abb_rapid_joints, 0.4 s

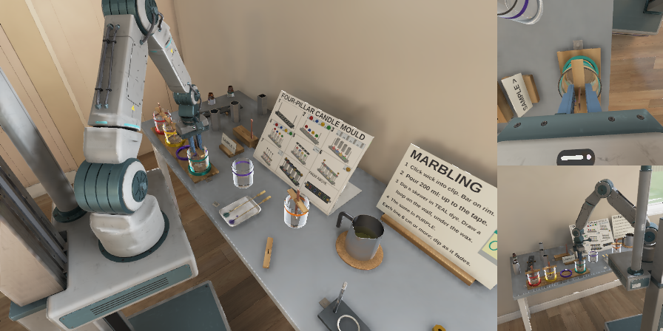R joints -59 41 -4 112 4 27 -47, 327 385 118, 1 -1 -100, -99 -16 -1, 18. Torso joints 604. Base. Camera 136 -510 784, 32 69 -65, 90 -44 -2
MoveAbsJ [-58.7,41.0,-3.9,112.2,4.2,27.1,-47.2], vmax, fine, tool0;
g_MoveTo 17.5;
Set_torso [603.6];
Set_base [0.0,0.0,0.0];

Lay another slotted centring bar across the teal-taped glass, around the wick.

MoveAbsJ [-58.5,41.6,-3.8,112.2,4.1,26.6,-47.3], vmax, fine, tool0;
g_MoveTo 11.4;
Set_base [-0.1,0.0,0.0];
